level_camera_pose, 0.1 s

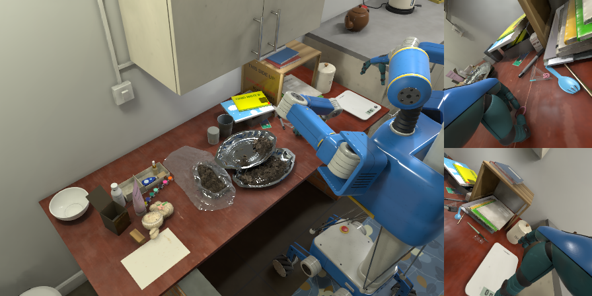R 723 936 1441, 0 100 0, -58 0 81, 96, tips 15 -12 123, 21 106 124, 4 106 125. L 397 1184 1289, -1 100 1, 100 1 -1, 8, tips 17 -28 106, 19 -57 107, 6 -44 73. Base. Camera 1179, 0 70 71, 100 0 0
R681734610500600500442500581096t500500500i500500500m500500500 L599796572499600501600501499008t500500500i500500500m500500500 B500500500

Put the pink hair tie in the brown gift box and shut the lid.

L599796572500600500600500499000t500497499i501504499m500500497
